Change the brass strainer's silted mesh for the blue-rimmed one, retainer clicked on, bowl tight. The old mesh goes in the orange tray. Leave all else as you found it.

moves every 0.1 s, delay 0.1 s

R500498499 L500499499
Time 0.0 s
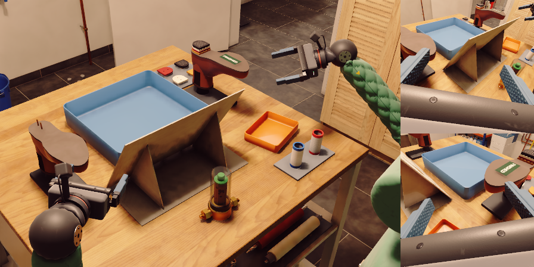C537 R563690584404529506497472596110e700758542 L446672437515522596598509483110e445774334

R500497499 L500498499
R500495499e497497501 L500495498e501497502
R501490498e497493500 L501490498e501493501
R501485498e497488500 L501485498e501488501
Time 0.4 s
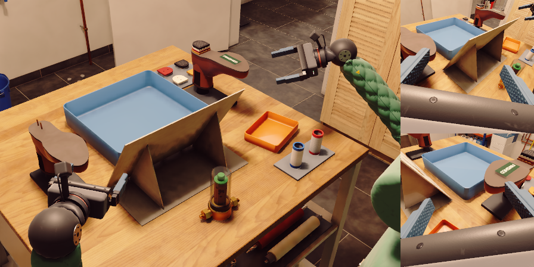C537 R562688584404529506497472596110e700757543 L446670437515522596598509483110e445773334

R501482498e497485501 L501482499e501485501
R500479499e496481501 L500479499e500481502
R500474499e496478502 L500475499e499478502
R500471499e495476503 L500472498e498475503
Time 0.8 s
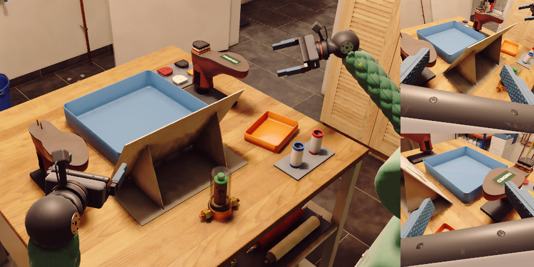C537 R562680584404529506497472596110e700748543 L446662437515522596598509483110e444764334

R501472499e496476503 L500472498e498476502
R501476499e496479501 L500476498e500479502
R501476499e496479501 L500477499e500479502
R500477499e496480501 L501478499e501480501
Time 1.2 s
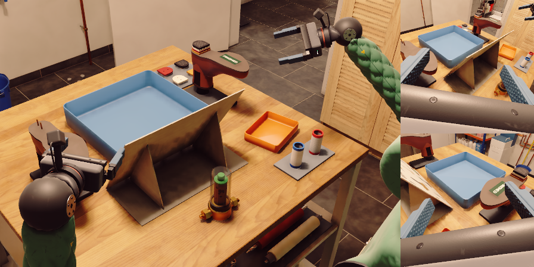C537 R563669584404529506497472596110e699738543 L446652437515522596598509483110e444754334

R500478498e496480501 L501478499e501481501
R500477498e496480501 L500477498e501480502
R501474498e496478502 L500475498e500478502
R501477499e496480501 L500478498e501481502
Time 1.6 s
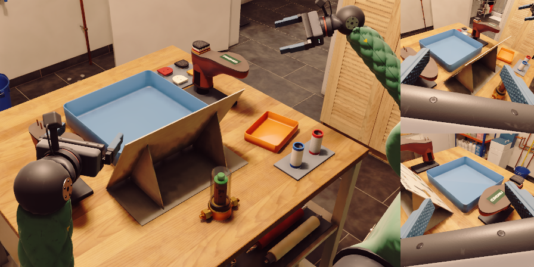C537 R562660584404529506497472596110e699729543 L446642437515522596598509483110e444745334

R500477499e496479501 L501477499e501480502
R500477499e496479501 L500477499e501480502
R501476498e496479501 L500477498e500479502
R501477498e496480501 L500478498e501480502
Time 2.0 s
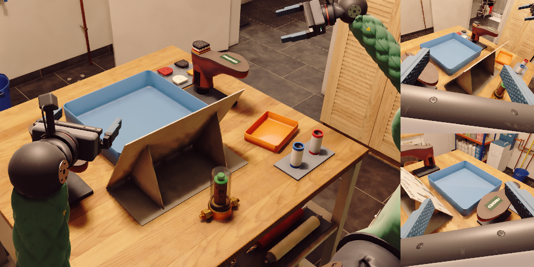C537 R562651584404529506497472596110e699720543 L446633437515522596598509483110e444735334

R500476499e496479501 L501477498e501479502
R500476499e496478502 L501476499e501479502
R501475499e496478502 L500475499e500478502
R501478498e496481501 L500478498e501481501
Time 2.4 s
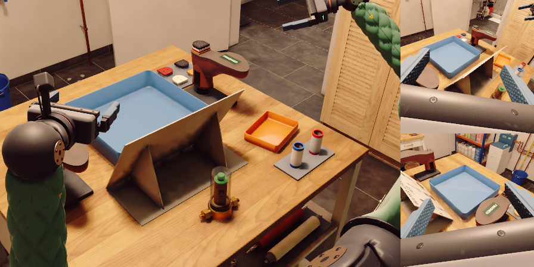C537 R562641584404529506497472596110e700710543 L446624437515522596598509483110e444726334

R500478498e496481501 L500479498e501481502
R500477498e496480501 L500478498e501480502
R501476499e495479502 L501476499e500479502
R501477499e496480501 L501477498e501480502
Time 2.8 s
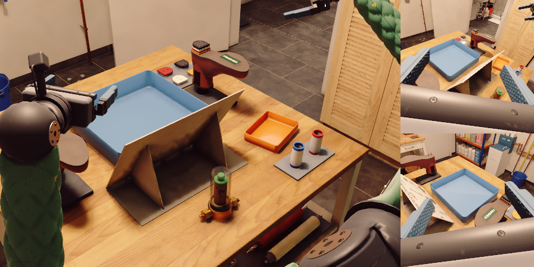C537 R562632584404529506497472596110e700702543 L446615437515522596598509483110e444717334

R500476498e495479502 L501477498e501479502
R500476498e495479502 L500477498e501479502
R500475498e495478502 L500476499e500478503
R501477499e496479501 L500477499e500480503
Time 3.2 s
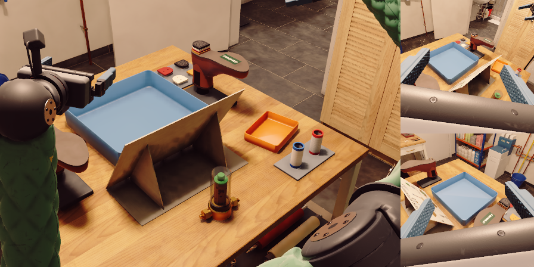C537 R562623584404529506497472596110e700692543 L446606437515522596598509483110e444708334

R501478499e496480501 L500478498e501480502
R501482499e497482500 L500482498e503484501
R500486498e496487499 L501487498e504488501
R500490498e496492500 L501490498e502492502
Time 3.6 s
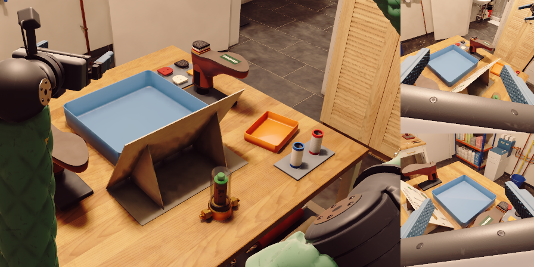C537 R562615584404529506497472596110e700684542 L446598437515522596598509483110e445700334

R500495498
hold
hold
hold
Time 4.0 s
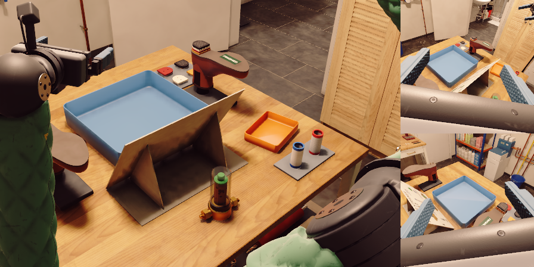C537 R562615584404529506497472596110e700683542 L446598437515522596598509483110e445700334

hold
R498499491500501498466 L504504500500501500494
R493502482499501494500 L508512503500502500500
R486505469498502489500 L513524506499503500500
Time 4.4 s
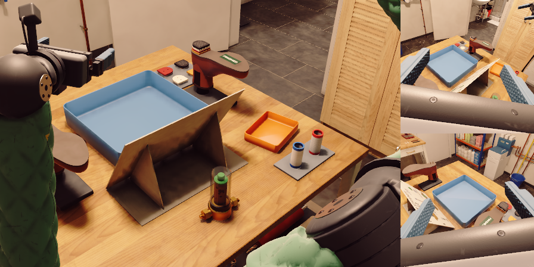C537 R561616581406533506497473596105e701681543 L448600438516522596598509481104e446702334

R481508459497504485500 L517532509498504500500
R479511453496505483500e479478518 L520538510498506500500e520526502
R479514452496504483500 L521540511498506500500e522528503
R479516452496504482500 L522542512497506500500e522527502
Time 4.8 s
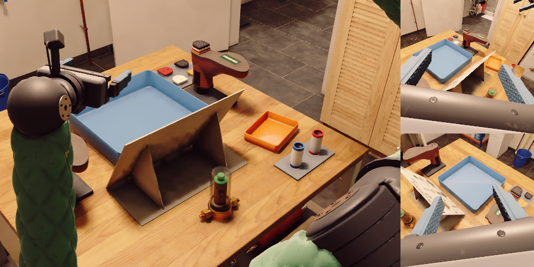C537 R552621563416554509497479598076e695672550 L456616443523525594596508474104e454712333

R480518454496504482500 L523542512497506500500e522526500
R481520455495504482500 L523541512497506500500e523524499
R482523455495504482500 L524542512498506500500e524524498
R482525456496504483500 L524542512498506501500e524522498
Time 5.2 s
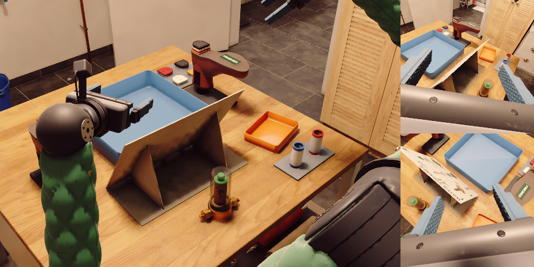C537 R544630545433574510499486599076e677667557 L465634449531529591594507466104e464722332

R482528456497504485500 L524543512497507500500e524522498
R482530457497503487500 L523542512497506500500e523519498
R483532458497503488500e460500505 L524542512497506500500e523519498
R483535459497502488500e467491506 L524542512497506500500e522518498
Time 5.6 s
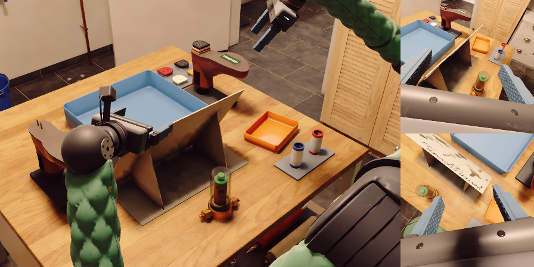C537 R536644527450586509502491600076e659668560 L475652454539532586590506457104e474732330

R485536462497502489500e474484506 L523540512497506500500e521515499
R486539463497503489500e471491504 L524542512498506501500e522515499
R486540465497503489500e471492503 L523542512498506501500e520514499
R486543466497502489500e468500500 L523543512497506500500e519513500
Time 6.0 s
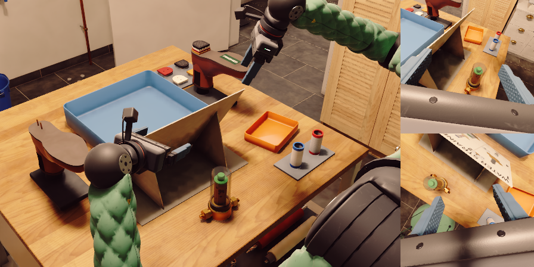C537 R529661512465593507505494600076e647662562 L485670459546535581586505449104e484738328

R487543468497502489500e469500499 L523542512497506500500e519511501
R489544469497503490500e470501498 L523541512497506500500e517510501
R489544469497503490500e468505496 L524542512497506500500e517510501
R488544469497502489500e466502496 L524542513497506500500e516510503
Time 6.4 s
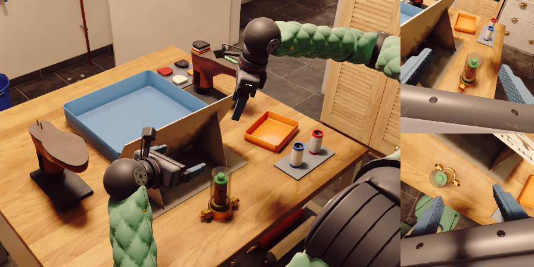C537 R523680499480598505508497600076e635663561 L494689465553538575581502442104e492743327

R488544469497502489500e465505494 L524541512498506501500e515509504
R488543470498503490500e465514490 L522540512498506501500e514508504
R490539472498502491500e468512490 L520535510498505500500e512507505
R492530477498502493500e474498495 L516528508498504500500e509505505
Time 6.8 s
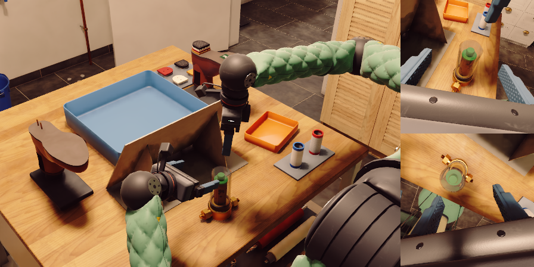C537 R517700485497600501511499599076e620666558 L504707471560541569575500434104e499747327

R496519486499501496500e484494498 L511517505
R499508493499500498500e492500498 L506507502499501501500
hold
hold
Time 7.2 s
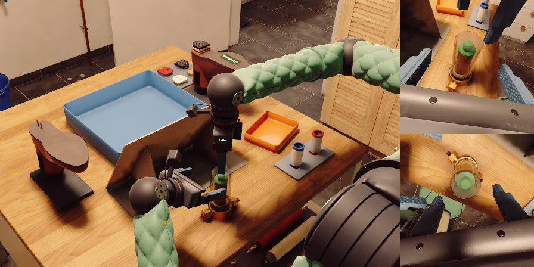C537 R516704483500600500512500599076e616665558 L506711472561542568574500433104e500747327

hold
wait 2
R502498499
L501498500
hold
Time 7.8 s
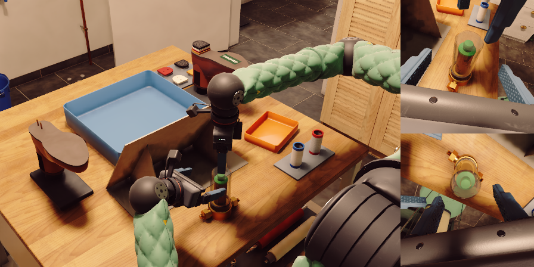C537 R517704483500600500512500599076e616665558 L506711472560542568574500433104e500747327

R501498500 L502498499
hold
hold
R501500499 L503504502
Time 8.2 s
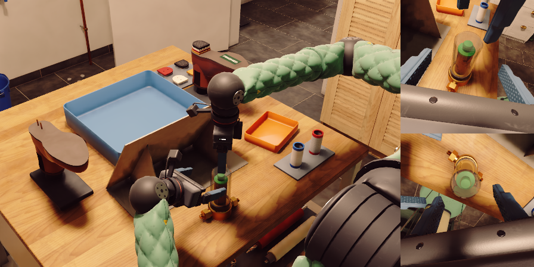C537 R517704483500600500512500599076e616665558 L506710471560542568574500433104e500747327

R501502499 L506512505
R501508499 L510526510
R501514500 L514537515e519509506
R501521500 L518545517e524511507
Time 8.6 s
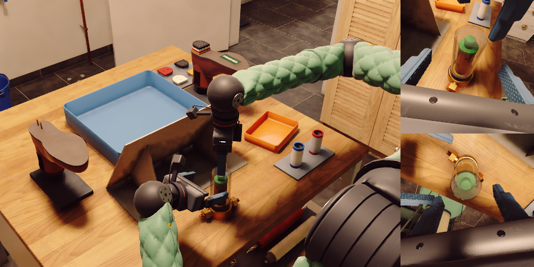C537 R517707483500600500512500599076e616666557 L509721475561542567574500433104e505750327

R501525499 L519549518500500500486e524510508
R501527498 L517548516e521509507
R500526498 L513544513e518507506
R500522499 L509532509
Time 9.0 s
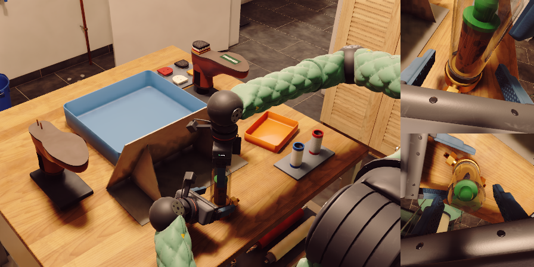C537 R516719483500600500512500599076e618672556 L516741482561542567574500433090e515754329

R500516499 L505519505
R501511499 L503510501
R500505499 L502504500
hold
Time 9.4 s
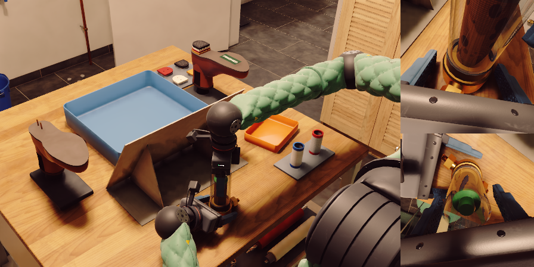C537 R516724483500600500512500599076e618675555 L518747484561542567574500433090e517754329

hold
R501498499500500500460 L500498500500500500460
R501498499500500500460 L500498499500500500460
R501498500500500500460 L501499499500500500460
